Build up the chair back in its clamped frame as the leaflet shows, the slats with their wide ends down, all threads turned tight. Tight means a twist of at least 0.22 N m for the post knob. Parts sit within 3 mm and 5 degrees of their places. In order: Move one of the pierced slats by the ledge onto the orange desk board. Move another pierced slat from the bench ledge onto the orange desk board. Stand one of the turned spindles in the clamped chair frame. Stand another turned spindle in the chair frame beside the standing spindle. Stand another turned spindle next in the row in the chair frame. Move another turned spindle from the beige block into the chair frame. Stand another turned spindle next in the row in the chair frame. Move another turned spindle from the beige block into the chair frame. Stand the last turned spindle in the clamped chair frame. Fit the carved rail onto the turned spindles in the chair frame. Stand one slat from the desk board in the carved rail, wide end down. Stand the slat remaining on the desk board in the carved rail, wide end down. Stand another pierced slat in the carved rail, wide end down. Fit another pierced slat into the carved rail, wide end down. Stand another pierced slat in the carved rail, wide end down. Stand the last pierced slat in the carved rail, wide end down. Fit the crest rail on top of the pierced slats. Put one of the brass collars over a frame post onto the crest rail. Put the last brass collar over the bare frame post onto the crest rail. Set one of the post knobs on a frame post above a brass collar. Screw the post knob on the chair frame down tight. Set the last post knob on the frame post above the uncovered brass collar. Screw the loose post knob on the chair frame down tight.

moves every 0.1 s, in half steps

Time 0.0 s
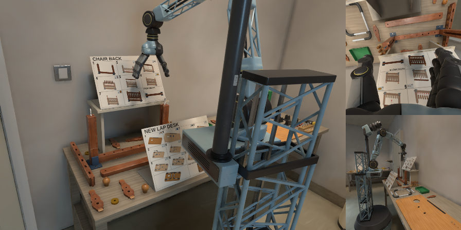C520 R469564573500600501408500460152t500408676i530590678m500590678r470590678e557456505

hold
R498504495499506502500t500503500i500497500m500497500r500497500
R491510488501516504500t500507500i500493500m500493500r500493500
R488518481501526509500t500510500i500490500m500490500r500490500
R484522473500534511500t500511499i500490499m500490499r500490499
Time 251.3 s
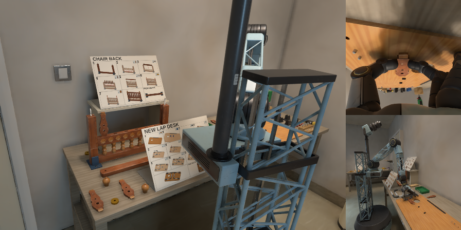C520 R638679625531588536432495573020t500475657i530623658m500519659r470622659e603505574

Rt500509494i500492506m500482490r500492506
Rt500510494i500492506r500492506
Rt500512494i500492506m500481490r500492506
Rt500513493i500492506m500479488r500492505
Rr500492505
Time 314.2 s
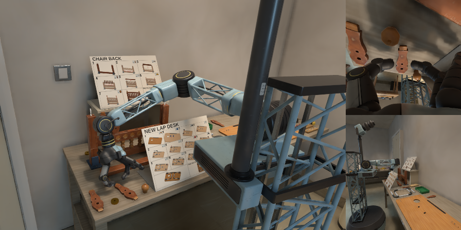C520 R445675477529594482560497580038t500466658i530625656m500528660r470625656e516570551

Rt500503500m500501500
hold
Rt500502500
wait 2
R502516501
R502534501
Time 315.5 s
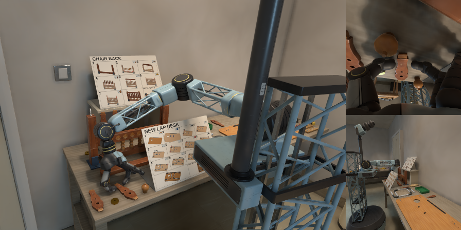C520 R445683477529594482560497580037t500469658i530625656m500529660r470625657e516574550

R500500500
R500504500
R500506500
R500506500
R500500500i500500499
hold
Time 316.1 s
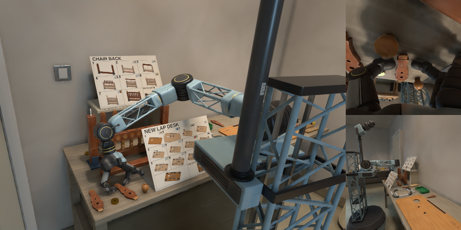C520 R445684477529594483560496580036t500469658i530626656m500529660r470625657e515574550

Ri500499501
Ri500498502
Ri500498502
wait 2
Rt500504500i500499501m500496500
Rt500507500m500493500
Rt500510500m500490500
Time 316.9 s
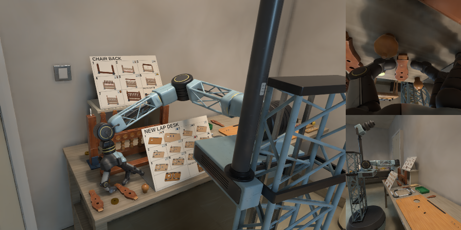C520 R445684477529594482560496580031t500472658i530626656m500526660r470625657e515574550

Rt500510500m500489500
Rt500505500m500499500
R502500501t500502497i500496504m500490495r500497502
Rt500507493i500493506m500480488r500494505
Rt500512491i500493506m500473483r500493506
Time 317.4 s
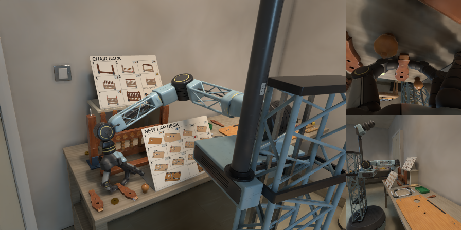C520 R445684477529594482560496580021t500476658i530624657m500520660r470622659e515574550

R499488502i500493506m500476486r500492506
R499472504501500503500t500516492i500492506m500476486r500492506
R495458513508500507500i500492506r500492506
R491452524515502512500i500492506r500492505
R485444535522504516500i500492505m500475486r500492505
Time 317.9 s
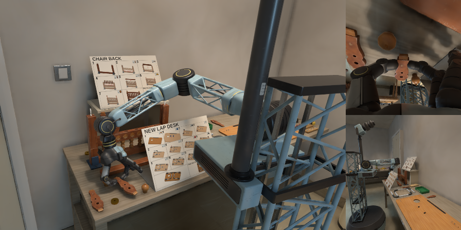C520 R444676480524596488561494579020t500476657i530614665m500520659r470611668e517566550

R483434547527504518500i500492505r500492505
R483426553532504522500i500492505r500492505e520408497
R486422561535506528500i500492505r500492504
R492422567536506530500i500492505
R498422570538506531500i500493504r500496502
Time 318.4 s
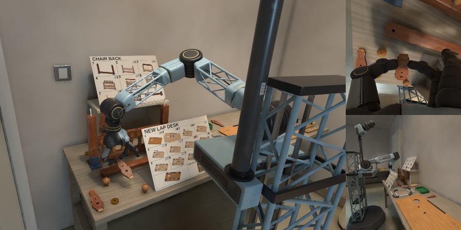C520 R439656497501599517567487573020t500476657i530602673m500520659r470598675e524540550

R502424571537506533500i500495502r500496502e543408488
R504426572537506533500e545418489
R506428572536506535500e543426488
R506428572536506535500i500498501r500499500e541434487
R505428574536506535500e540444489
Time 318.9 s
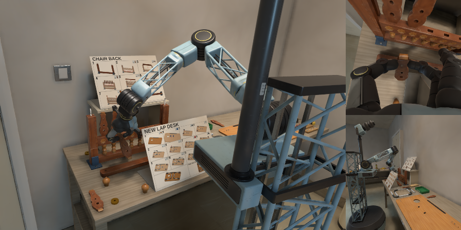C520 R439635517473583549575486564020t500476657i530596675m500519659r470595677e536518547

R507430575536504536500e539454493
R507432575534504536500e537464497
R507432575534504536500e532476499
R506436572532504535500
R504442565530502534500
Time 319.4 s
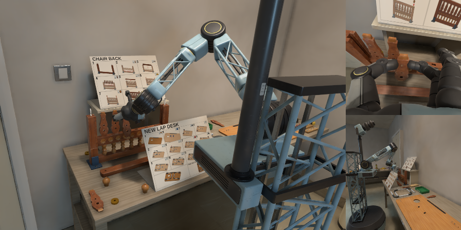C520 R440616538452552571581494559020t500476657i530595676m500519659r470594676e546509546

R504450559527502531500
R503462550523502525500
R502484535517502517500
R500514517
R499524504
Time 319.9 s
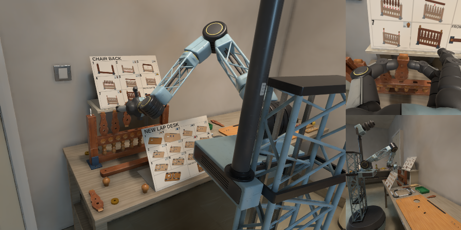C520 R440608549445529578582499558020t500476657i530595676m500519659r470594676e548511548

hold
hold
hold
R499502502
R499506504500502500500
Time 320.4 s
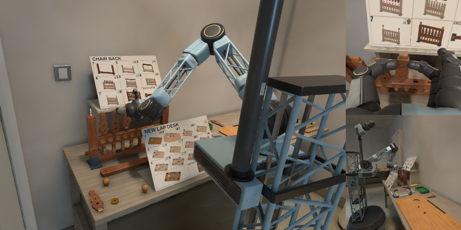C520 R440610549445529579582499557020t500476657i530595676m500519659r470594676e547512548

R499510504
R499512504499502497500
R499510504499502497500
R499508504498502499500
R499510504498502499500
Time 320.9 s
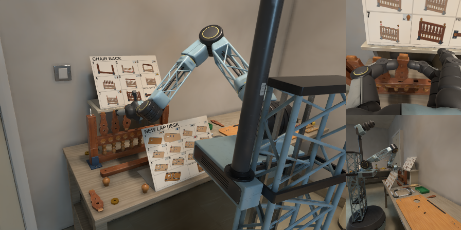C520 R439613550447530579583499556020t500476657i530595676m500519659r470594676e545515549

R499510504499502497500
R497510503
R497508503
R499508504
R499508504
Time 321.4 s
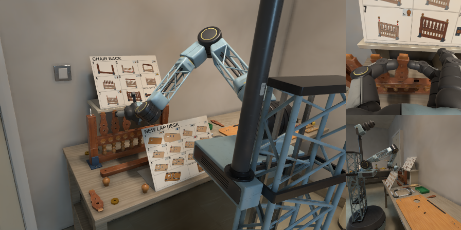C520 R439616551448531580583498555020t500476657i530595676m500519659r470594676e544516549

R499508504
R499508504
R499508502
R499508502
R500510500
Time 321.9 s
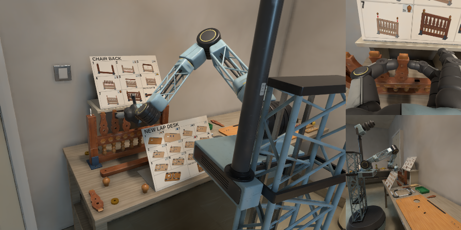C520 R438618552448531580583498555020t500476657i530595676m500519659r470594676e543518550

R503512499
R500500500
hold
hold
R502500501
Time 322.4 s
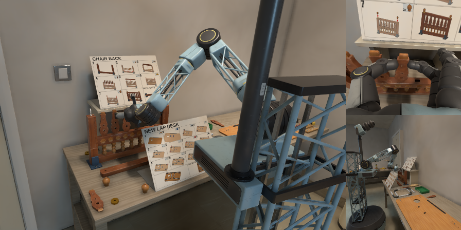C520 R438618552448531580583498555020t500476657i530595676m500519659r470594676e543518550

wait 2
Rt500514493m500477487
Rt500506497m500489495
Rt500499500m500499500
Rm500500501
Rm500501500
R503500497t500499500
R510498484t500498500m500501499
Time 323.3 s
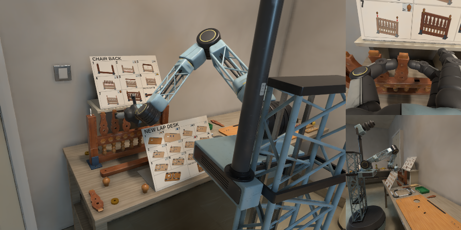C520 R438618552448531580583498555024t500474657i530595676m500522660r470594676e543518550

R517494472t500496500m500503499
R517486459503500499500t500496499m500504499
R513480452504500495500t500498500i500510495m500504500r500510495
R504474448505498493500t500500501i500517491r500519489
R494468451505496491500t500501501i500520488r500520488
